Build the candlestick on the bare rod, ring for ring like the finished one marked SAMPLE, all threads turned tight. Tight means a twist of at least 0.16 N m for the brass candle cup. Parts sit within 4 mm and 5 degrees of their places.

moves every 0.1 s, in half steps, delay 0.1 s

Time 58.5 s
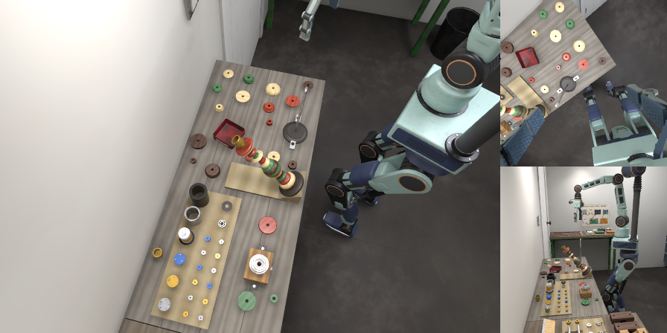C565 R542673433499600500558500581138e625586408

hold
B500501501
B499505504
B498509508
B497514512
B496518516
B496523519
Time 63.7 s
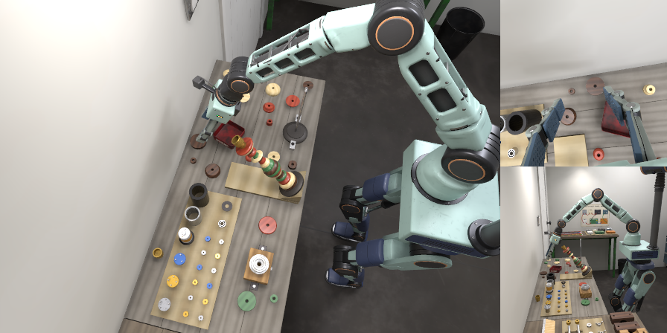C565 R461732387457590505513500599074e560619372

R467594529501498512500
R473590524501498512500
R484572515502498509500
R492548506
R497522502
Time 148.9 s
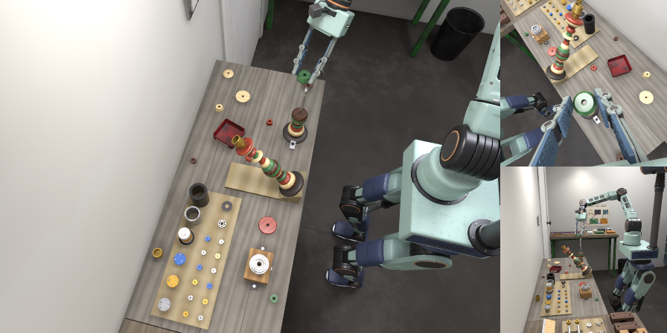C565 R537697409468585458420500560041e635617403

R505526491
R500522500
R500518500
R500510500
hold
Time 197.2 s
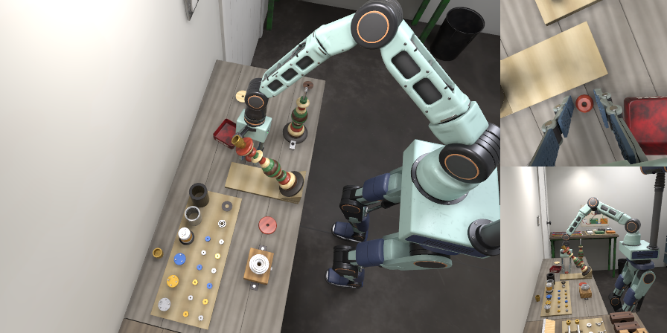C565 R496768379492598480407500536041e562635390

hold
R500500500500500500478
hold
hold
hold
hold
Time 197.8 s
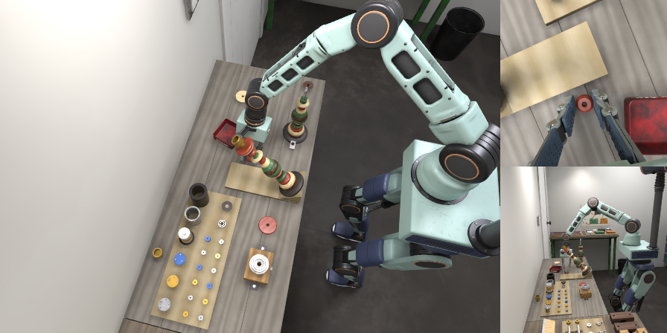C565 R496768379492598481407499536030e562635390

hold
R501492502500502500500
R502476503
R509450505500502500500
R520426509500504500500
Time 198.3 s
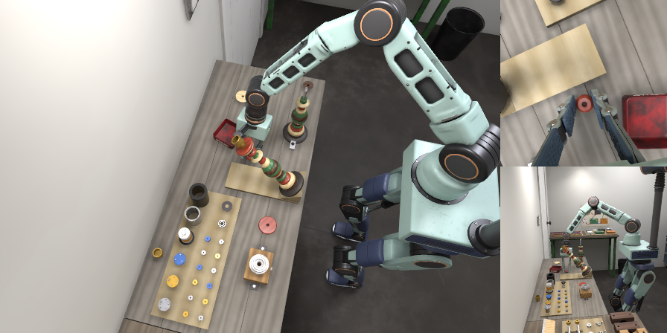C565 R497764379492598481407499537030e563633390

R529408518500508500500
R535404521499508498500
R537404524499510498500
R537404524499510498500e565442489
R537404521499510498500
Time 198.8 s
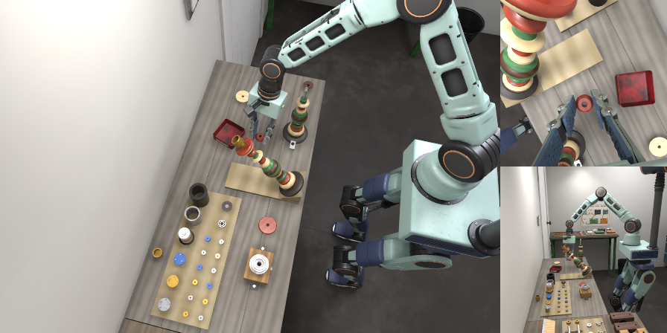C565 R505739385489598482410498545030e577616387

R539404523499510498500
R540404525499510498500
R539406527499512498500
R544408529499510498500
R549412530499510498500
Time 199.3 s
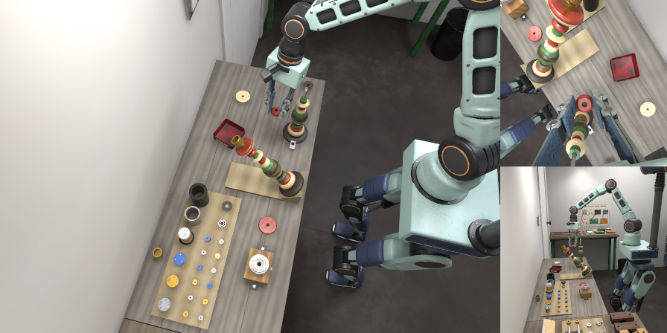C565 R516712392488598483416499554030e595601380

R556422535499508498500
R565438543499506498500
R568466544500506500500
R561502538
R542524528
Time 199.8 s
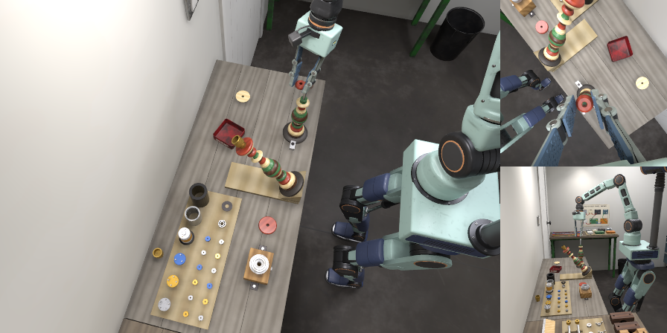C565 R533696402487598484419499559030e608592369

R520528515499500498500
R507524505
R501520502
R500514500
hold
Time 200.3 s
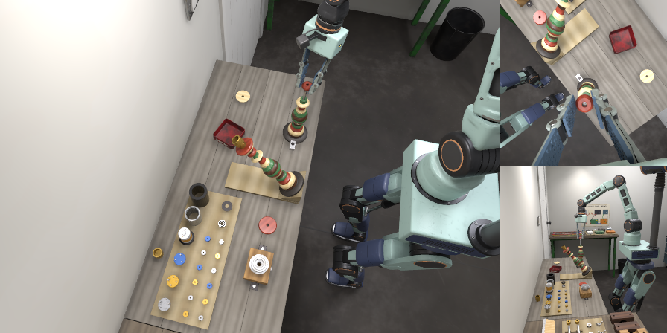C565 R537703405487598483419500559030e610593372

R500502500
hold
hold
R500512500
R500524500
R500540500
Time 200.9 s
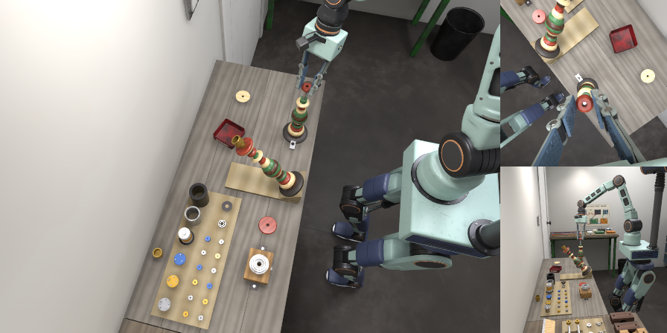C565 R537705405487598483419500559030e609593373

R500550500
R500544500
R500532500500500500514
R500516500
hold
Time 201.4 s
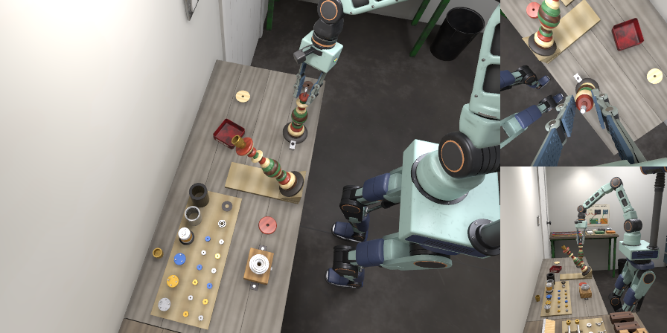C565 R537715405487598483419500559032e607597378

hold
hold
hold
R511498514502502499500
R523500533502504499500
R536508556503510498503
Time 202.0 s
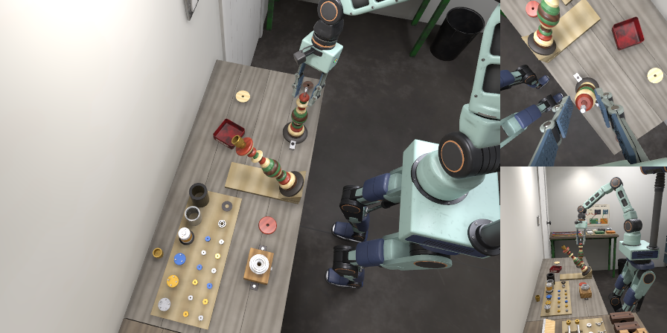C565 R538716406488598484420500560044e607597378

R543522573505516496511
R539542579506520495500
R529556579506522495500
R521564575508522494500
R515568574509524493500
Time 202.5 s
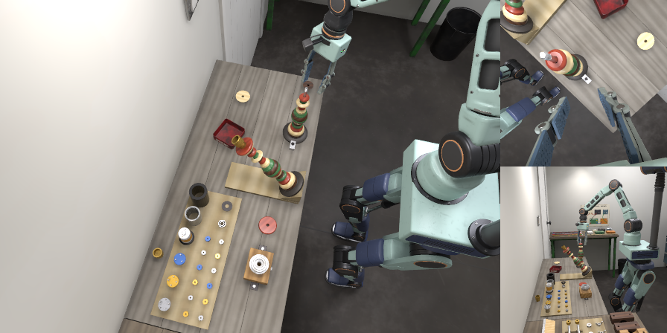C565 R548724425489599489430500571055e608602386

R514568573508524491500
R513570571507524492500
R511574568507524492500e473556547
R511578568507524492500
R508580562505520493500
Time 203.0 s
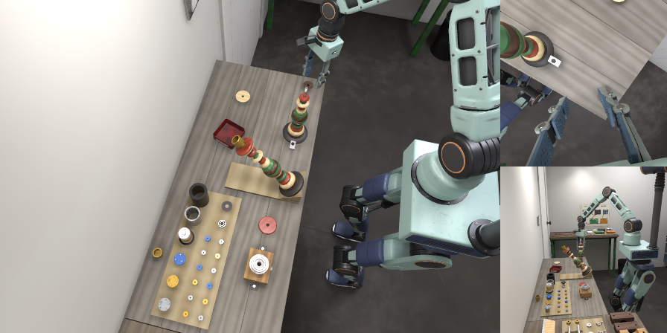C565 R551741443494600496446500584055e600615400

R507578553505516493500
R503562536505510496500
R500542520504506499500
R499520508
hold
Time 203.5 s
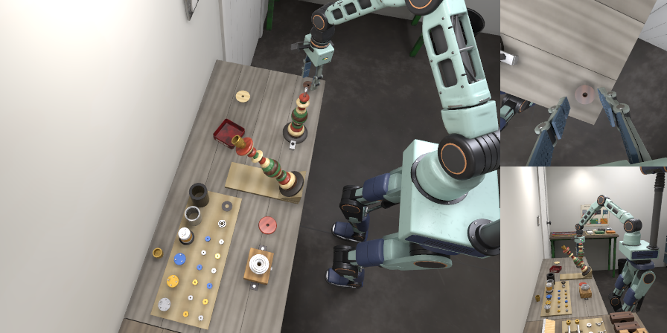C565 R553761457499600500459500591055e594631409

R500500500
hold
hold
R500508500
R500520500
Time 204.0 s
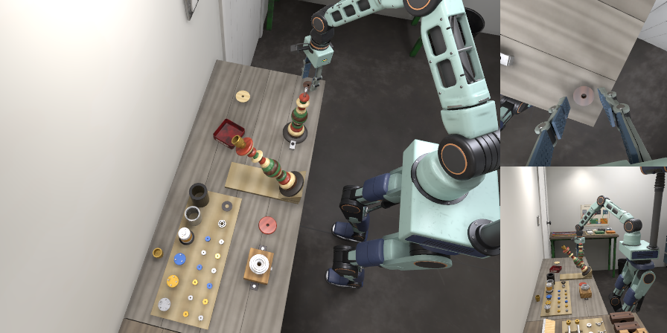C565 R553762458499600500460499591055e593631409

R500526500
R500524500500502500494
R500514500
R500506500500500500500
R500502500
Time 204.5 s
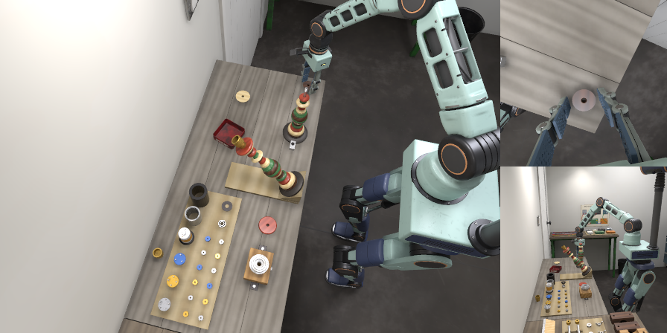C565 R553768458499600500460499592049e592634410

hold
R500500500500500500478
hold
hold
hold
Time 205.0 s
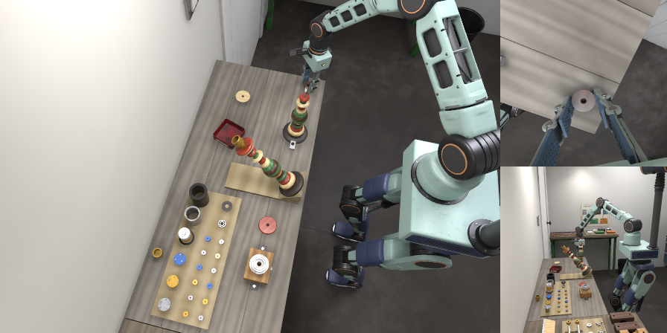C565 R553768458499600500460499592038e592635410

hold
hold
R500498500
R499484498
R497464492
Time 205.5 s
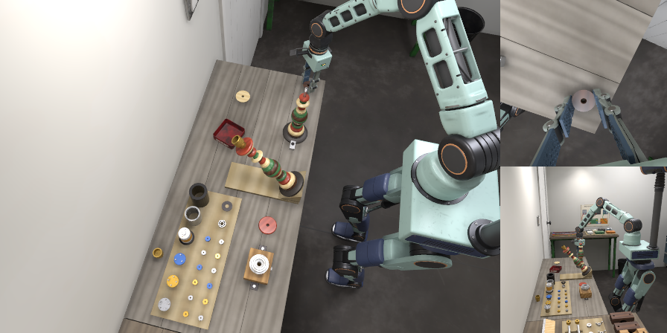C565 R553767458499600500460500592037e592635410

R494436479
R491416466
R488404456
R486404453
R484404451
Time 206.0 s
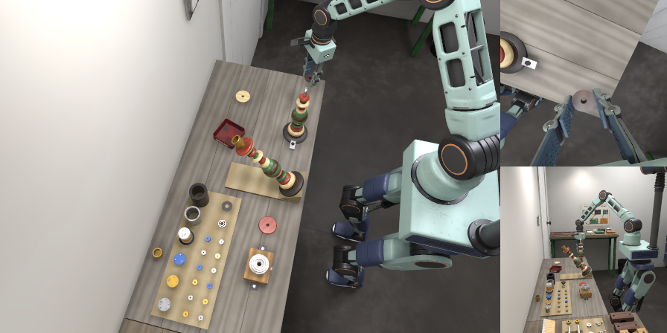C565 R551747450499600501460499592037e594620402

R483404450
R485406448
R486406450
R485406448
R482406445
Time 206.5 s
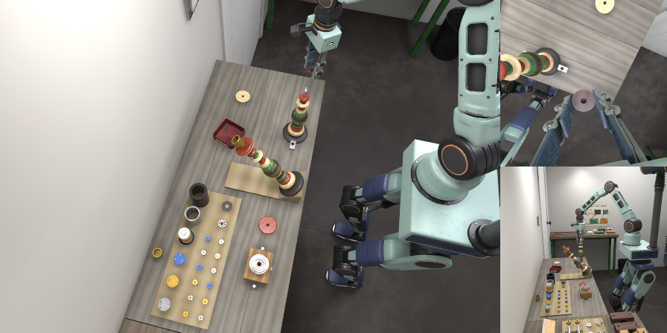C565 R547720436499600501460499592037e599603385

R483410442
R479414438
R476428427
R474448419
R476482425
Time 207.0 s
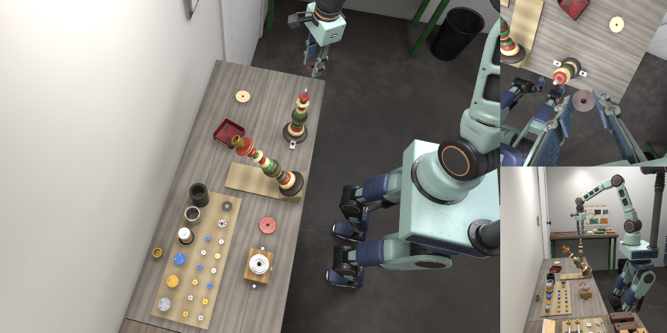C565 R541698417499600501460499592037e603592367

R480512436
R487528462
R495528484
R499524498
R498518501
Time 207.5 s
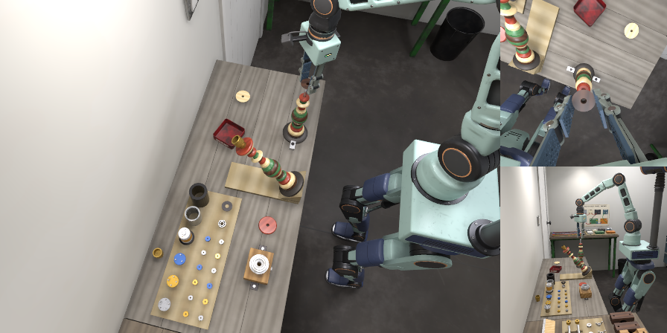C565 R538701405499600500460500592037e602590361

R500510500
hold
hold
hold
R501508502
R501518502
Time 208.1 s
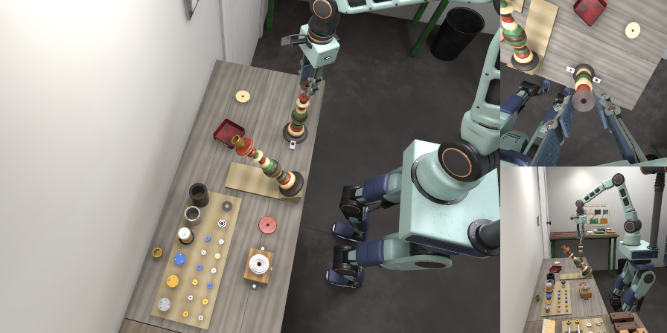C565 R538704405499600500460500592037e602591362

R500530500
R500534500
R500532500
R500524500500500500515
R500512500
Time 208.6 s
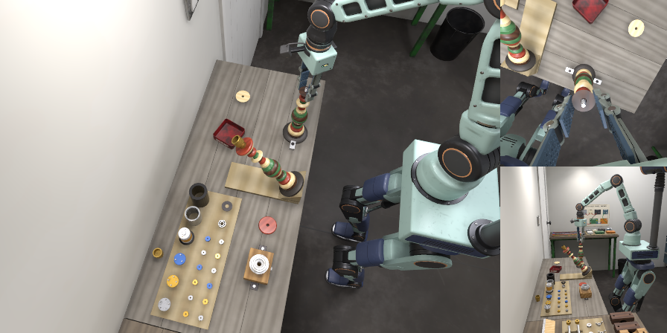C565 R538711406499600500460500592037e600593365

hold
hold
hold
hold
R485498494
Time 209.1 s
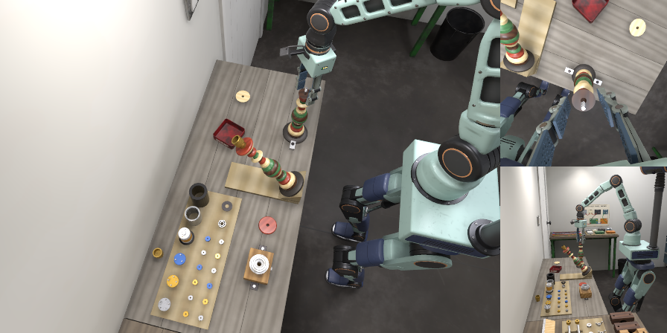C565 R538713406499600500460500592052e599593366

R467500490
R444514493
R426532503500500503513
R421548519497500505500e451544554
R427556537496500508518e453554563
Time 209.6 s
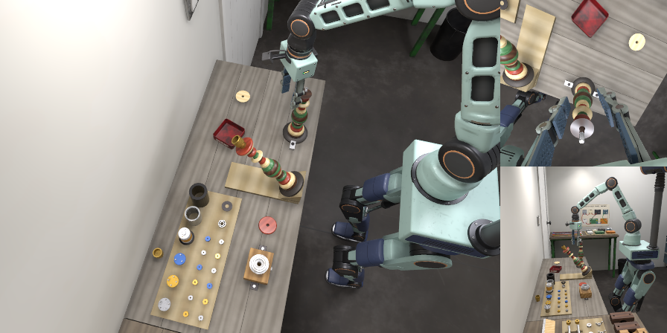C565 R526716404499600500460500592053e592597370

R437558552497500510500e460558562
R442556561497500510500
R446556568497500512500
R450560572497500512500
R452560571497500512500
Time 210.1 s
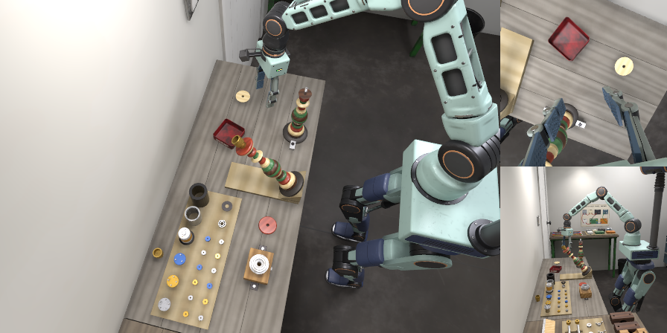C565 R507733420490599495460501592071e580614387

R454562567497500512500
R455568566499500511500
R456570563497502510500
R458572556499502508500
R464568549
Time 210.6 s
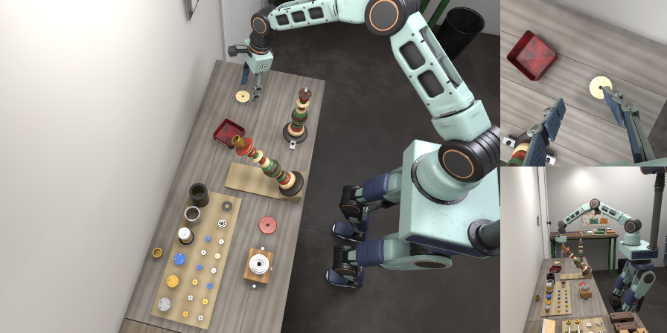C565 R496749436483598491460501592071e573638401

R474554535
R485538520
R495520509
R498506504501500502500
hold
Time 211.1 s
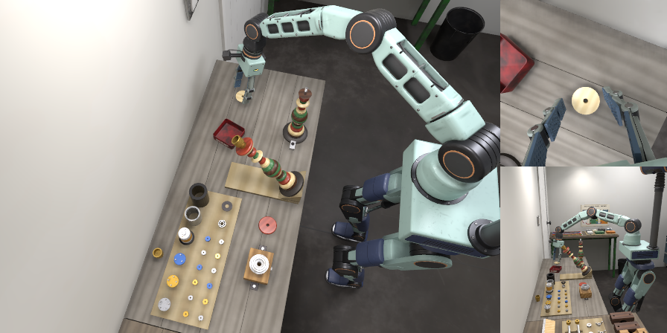C565 R490762444481598492460500592071e567655404

hold
R500508500
R500518500
R500524500
R500524500500500500493
R500516500
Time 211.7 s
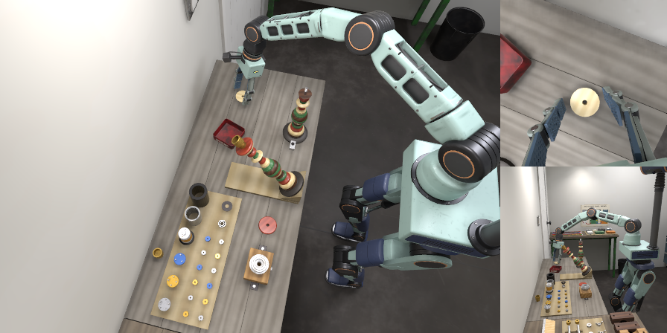C565 R489765444481598492460500592071e567657404

R501508502
hold
hold
R499500498500500500478
hold
